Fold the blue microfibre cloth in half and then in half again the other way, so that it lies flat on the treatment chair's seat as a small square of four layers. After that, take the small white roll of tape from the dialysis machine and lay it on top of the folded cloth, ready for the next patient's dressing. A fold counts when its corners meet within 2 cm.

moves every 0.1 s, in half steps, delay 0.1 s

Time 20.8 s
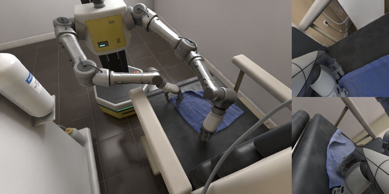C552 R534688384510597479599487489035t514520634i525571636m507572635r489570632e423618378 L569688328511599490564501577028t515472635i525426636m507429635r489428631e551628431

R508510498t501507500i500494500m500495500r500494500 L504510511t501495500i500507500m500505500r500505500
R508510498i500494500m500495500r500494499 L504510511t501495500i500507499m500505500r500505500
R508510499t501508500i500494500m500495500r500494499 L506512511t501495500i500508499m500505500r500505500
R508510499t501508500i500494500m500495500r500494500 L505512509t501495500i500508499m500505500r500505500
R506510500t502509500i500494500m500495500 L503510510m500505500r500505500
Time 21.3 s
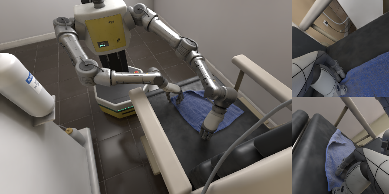C552 R536688384510597479599487489025t514523635i525563636m507565635r489561631e425618379 L570688329511599490564501577013t516464634i525435635m507435635r489435631e552628432

R506510500t502510499i500494499m500495500r500495500 L503510510t500497500i500505500m500505500r500505500
R508510499t502511499i499493499m500495500r500494500 L501510510t500497500i500505500m500506500r500505500
Rt502510499m500495500r500494500 L501510508t500497501i500505500m500506500r500505500
Rt501507500i500495500m500495500 Lt501497500i500506499m500506499r500505500
Rt501506500m500495500 Lt501495500i500507499m500507499r500505500
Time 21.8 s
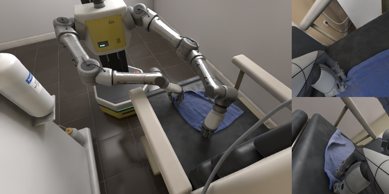C552 R538688384511597479598487489007t516532634i525554635m507557635r489553632e426618380 L570688330511599490564501577003t517460635i525440636m507441637r489443631e554628433

Rt501507500i500497499m500495500 Lt500499500i500507499m500508499r500505500
Rt501508500m500495500r500499500 Lt500497499i499503499m499504498
Rt502509499 Lt502483494i497511496m499508495
Rt502511499 Lt504471488i495517493m499511493
R500502500t502509499i499499500 L502502506t505464483i495521490m499514493
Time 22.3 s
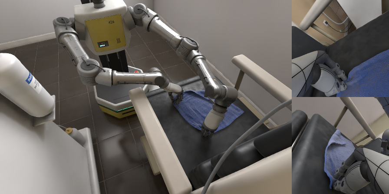C552 R538688384511597479598486489003t516534636i525553635m507553637r489551632e426618380 L571688330511599490564501577000t517459635i526443636m507444637r489448632e554628433

R503490501t502520494i498494498m499494497 L502488506t505464483
R504476505t504532488i496486494m499490494 L502474508t504465484i496521490
R502462508t505540482i495481491m498488493 L501460508t504466484
R500460506t504531488i496486494m498490494 L500456506500500500500t503474489i497517493m499511494
R501466504t503522493i497491497m499492496 L499462504t502483494i496512496m499508496
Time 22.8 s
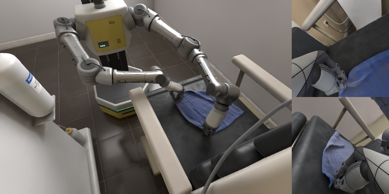C552 R539682384512597479598486489000t516539635i526553635m503552636r489551631e426614379 L572682331511599491564500577000t517457634i528443636m507444637r489448631e557626436

R501478504t502520493m503495497 L499474503t502484494i495511496
R501488502t502520493i495492497 Lt502484494
Rt502520493 Lt502483494
Rt502520493 L497498503t502483494
Rt502520493 Lt502483494
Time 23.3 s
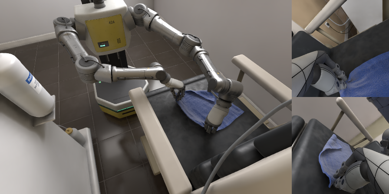C552 R539679384512597479598486489000t516539635i525554636m506553636r489551632e426612379 L572679331511599491564500577000t517457635i526443636m506444637r489448631e557624436

R497498503t502520493i497490496 Lt502483494
Rt502520493 Lt502483494
Rt502520493 Lt502483494
Rt502520493 Lt502483494
Rt502520493 Lt502483494
Rt502520493 Lt502483494
R501486504t502520493 L499486504t502483494e499490498
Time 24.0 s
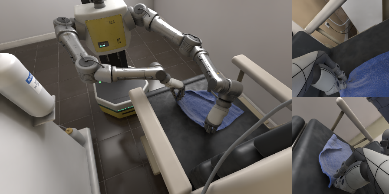C552 R539679385512597479598486489000t516539635i525554636m506553636r489551632e426612379 L572679331511599491564500577000t517457635i526443636m506444637r489448631e557624436

R507468508501500497500t502520493 L504468507496502499500t502483494e509484508
R513446515501500496500t502520493 L511444513494502500500t502483494
R516430518500500494500t502520493e505478503 L512430519492504501500t502483494
R519420521499500492500t502520493 L515420520489504499500t502483494
R519420521501502491500t502520493 L516416518489504499500t502483494
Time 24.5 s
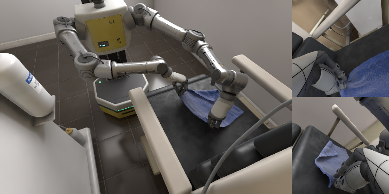C552 R544663388517597480598481489000t516539635i525554636m506553636r489551632e427606380 L575663334511598484566505575000t517457635i526443637m506444637r489448631e563618442

R519420521502500493500t502520493 L516418518490504501500t502483494
R519418521502500493500t502520493 L516418518490506501500t502483494
R519418521499500492500t502520493 L517418520489506499500t502482493i497512495m500509495
R520418523499500492500t502520493 L517416520491504499500t502483494m500508496
R520418523501500491500t502520493 L516416518490504501500t502483494
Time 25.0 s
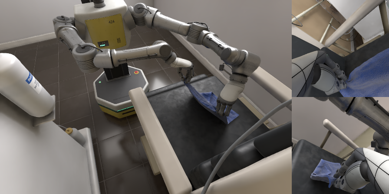C552 R550642394523595481596475488000t517539635i525554636m506553636r489551632e430595382 L580642338510596474569512571000t517457635i526443636m507444637r489448631e568611448

R519416521501500491500t502520493 L516418518490504501500t502484494
R519418519499500492500t502520493 L516420518489504499500t502484494
R519418521500500494500t502520493e516474518 L517418520491504499500t502484494i497512496e504462507
R520418523502500493500t502520493 L516416518489506499500t502484494
R519420521501500491500t502520494 L516418518490504501500t502484494
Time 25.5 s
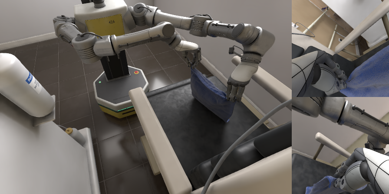C552 R555623398528594481595470488000t517539635i525554636m506553636r489551632e434586386 L585623342509594466572518567000t517457635i526444636m507444637r489449631e571602452

R516430518499500492500t502520494 L511432515492504501500t502483494m499509496
R511448515500500494500t502520494 L509446514494502500500t502483494
R505468509t502519493 L504468507t502483494
R501486504t502519493 Lt502483494
Rt502519493 L496496501t502483494
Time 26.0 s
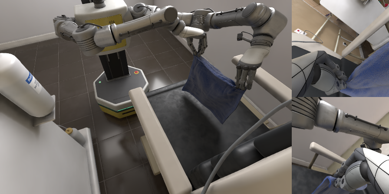C552 R559612401532593482593466488000t517539635i525555636m506554636r489551632e436581389 L587612344508592462573521565000t517457635i526444636m507444637r489449631e571598453

Rt502519494 Lt502483494
Rt502519494 Lt502482494
Rt502519494 Lt502482494
Rt502519493 L498498501499502498500t502482494
Rt502519493 Lt502482494
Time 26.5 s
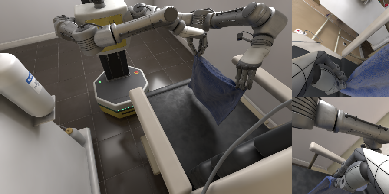C552 R559612401532593482593466488000t517539635i525555636m506554636r489551632e436581389 L588612344508592461574521564000t517457635i526444636m507444638r489449631e571598453

Rt502519493 Lt502482494i496511496
Rt502519494 Lt502482494
Rt502519494 Lt502482493m499510495
Rt502519494 Lt502482493
Rt502519494 Lt502482493i498512495
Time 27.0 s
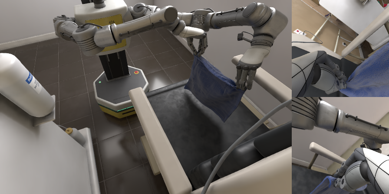C552 R559612401532593482593466488000t517539635i525555636m506554636r489551632e436581389 L587612344508592461574521564000t517457635i525444636m506444638r489449631e571598453

Rt502519494 Lt502482493
Rt502519493 Lt502482494
Rt502519493 Lt502482494i497511496
Rt502519493 Lt502482493
Rt502519494 Lt502482493
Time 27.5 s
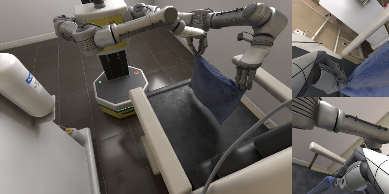C552 R559612401532593482593466488000t517539635i525555636m506554636r489551632e436581389 L587612344508592461574521564000t517457635i526445636m506444638r489449631e571598453

Rt502519494 Lt502482493
Rt502519494 Lt502481493
Rt502519494 Lt502481493
Rt502519494 Lt502481493
Rt502519493 Lt502481493
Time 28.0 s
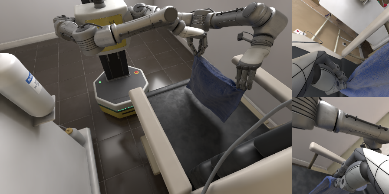C552 R559612401532593482593466488000t517539636i525555636m506554636r489551632e436581389 L587612344508592461574521564000t517458635i526446636m506445637r489449631e571598453

Rt502519493 Lt502481493
Rt502519493 Lt502481493
Rt502519494 Lt502481493
Rt502519494 Lt502481493
Rt502519494 Lt502481493
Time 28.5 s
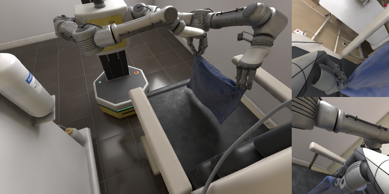C552 R559612401532593482593466488000t517539635i525555636m506554636r489551632e436581389 L587612344508592461574521564000t517458635i526446636m506445637r489449631e571598453

Rt502519494 Lt502481493
Rt502519494 Lt502481493
Rt502519493 Lt502481493
Rt502519493 Lt502481493
Rt502519493 Lt502481493
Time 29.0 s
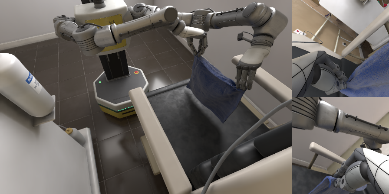C552 R559612401532593482593466488000t517539635i525555636m506554636r489551632e436581389 L587612344508592461574521564000t517458635i526446636m506445637r489449631e571598453

Rt502519494 Lt502481493
Rt502519494 Lt502481493
Rt502519494 Lt502481493
Rt502519494 Lt502481493
Rt502519494 Lt502481493
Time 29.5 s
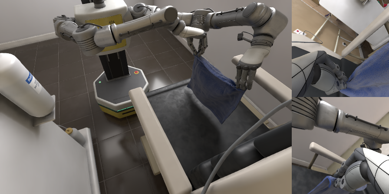C552 R559612401532593482593466488000t517539636i525555636m506554636r489551632e436581389 L587612344508592461574521564000t517458635i526446636m506445637r489449631e571598453

Rt502519493 Lt502481493
R491500499t502519493 L491500499t502481493
R477508493498500501500t502519493 L476508491502500499500t502481493
R463516484499500503500t502519494 L461516483504500499500t502481493
R453524477499498503500t502519494 L451522478505502496500t502481493
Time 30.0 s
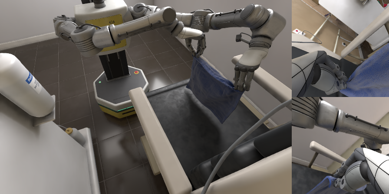C552 R555614400531593481593466488000t517539635i525555636m506554636r489551632e433581386 L583614342508592463574519565000t517458635i526446636m506445637r489449631e570599452

R446530475499498503500t502519494 L446528475505502496500t502481493
R443536474497498505500t502519494 L443536474505502496500t502481493e489516480
R444544476t502520492m499492496 L443546474505502496500t502481493e490516482
R446552475497498505500t502521492i497488495 L446552475505502496500t502481493e489522478
R446558475497498505500t502519494i498489496 L443558474507502496500t502481493
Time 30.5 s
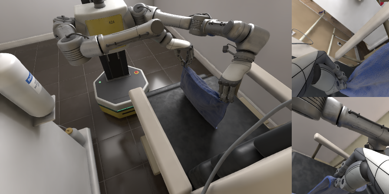C552 R541625393529594480594469490000t517539635i525555636m506553636r489551632e420586377 L570625336511594468575514564000t517458635i526446636m506445637r489449631e568603448

R448562475497498505500t502520494m500493497 L443560474507502496500t502481493
R448560477499500504500t502521493i497489496 L446558475505502496500t502481493
R446562477497500505500t502520493 L446560475505502496500t502481493
R446562475497498505500t502520493 L446562475504502494500t502481493
R446562475497498505500t502520493 L445562474507502496500t502481493
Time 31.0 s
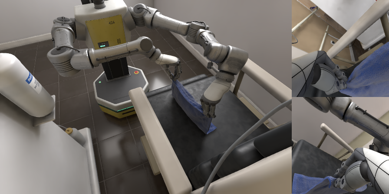C552 R526643385525594478596472492000t516539636i525554636m506553637r489551632e409594370 L555643328514595473577506563000t517458635i526446636m506445637r489449631e564611441

R448560475497498505500t502520493 L445560474505504496500t502481493
R448560477t502520493 L446556475505502496500t502481493
R453556479499500504500t502520493 L451554480505502496500t502481493
R461542483499500504500t502520493e469532489 L461542483505502496500t502481493
R474528490t502520493e479524492 L474526490t502481493
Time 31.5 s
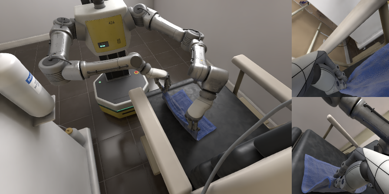C552 R515657380523595477597475493000t516539636i525554636m506553637r489551632e398602367 L544657323516596478578501562000t517458635i526446636m506445637r489449631e557617434

R486512496t502520493 L486510496t502481493
R496502501498500501500t502520493 Lt502481493
Rt502520493 Lt502481493
Rt502520493 Lt502481493
Rt502520493 Lt502481493
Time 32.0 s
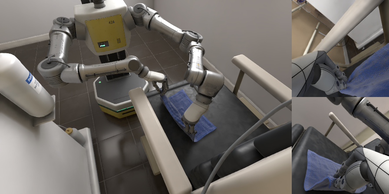C552 R514658379522594476597476494000t516539636i525554636m506553636r489551632e397603366 L542658322517596478579500562000t517458635i526446636m506445637r489449631e556618433

Rt502520493 Lt502481493
Rt502520493 Lt502481493
Rt502520493 Lt502481493
Rt502520493 Lt502481493
Rt502520493 Lt502481493
R508506512501496504500t502520493 L507504508499502498500t502481493
R519514525501494510500t502520493 L518514517499506498500t502481493
R536524539502492514500t502520493 L536526526500510500500t502481493
R547534548503492516500t502520493 L547534533501512502500t502481493
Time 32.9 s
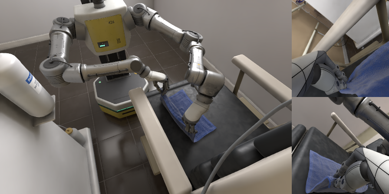C552 R517661382518596477598480496000t516539636i525554636m506553636r489551632e404603368 L545661324517596477580500560000t517458635i526446636m506445637r489449631e558619436

R553540548502494514500t502520493 L553540535500510500500t502481493
R557540545501496510500t503523492i497488495m500492496 L557542532t502478492i496512495m500509495
R547534535t503527490i497486494m500491495 L548534526t503475490i496513494m500510494e508510512
R535526524t504530488i496484493 L536524520500502500500t503472488i495515493m500511494
R519514513t504532486i495482492m499489494 L518512511t504469486i495517492m500513493
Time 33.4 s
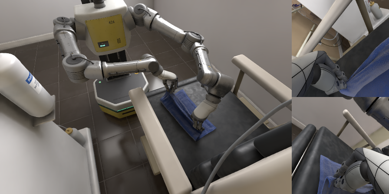C552 R530671392510597479600490500000t517539636i526554636m507553636r489551632e420607375 L559671332515596477583500555000t517457635i526445636m506445637r489449631e562623441

R507504508t504535484i493482492 L508504504t504466484i495519491
Rt505536483m499488493 Lt504465483i497521490m498514492
Rt505537483i492483492 Lt505465483
Rt505537482i493482491 Lt504465483i495519491
Rt505536483 Lt505465483
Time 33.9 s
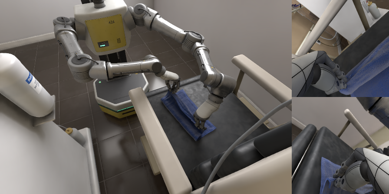C552 R532672393510597479599490500000t517540635i527553635m508554636r489551632e422607376 L560672333514596477584500554000t517457635i526447635m507444637r489449631e562623442

Rt505536483 Lt504465483
Rt505536483 Lt504465483i494517492
R502498506t505536483 L501496502t504465483
R516500512t505536483 L513500506t504465483
R533502519t505536483 L525506513t505465483
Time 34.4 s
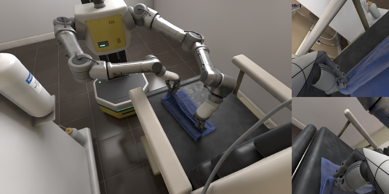C552 R534672394510597479599490500000t517540635i526554636m508554636r489551632e423608377 L562673333515596477584500554000t517457635i526448635m507445637r489449631e562623442

R545504523t505536483 L533510517t505465483
R548508526t505536483 L534512521t505465483
R548510526t505536483 L534516521t505465483
R543516522t505536483 L533520519t505465483
R533528517t505536483 L528524514t505465483
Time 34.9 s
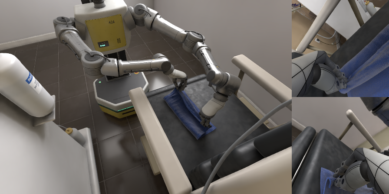C552 R546676399510597479600490500000t517540635i526554636m509554636r489551632e435610385 L571677338514596477584501554000t517457635i525448635m507444637r489449631e564625445

R521536512t505536483e524524524 L523528512t505465483
R514538510t505536483e521514520 L518530509t505465483
R509530508t505536483e516512516 L513524508t504466483
R504516505t505536483e509510510 L506512504t503473489i496512495m499512494
Rt505536483 Lt502480493i497508497m499510496
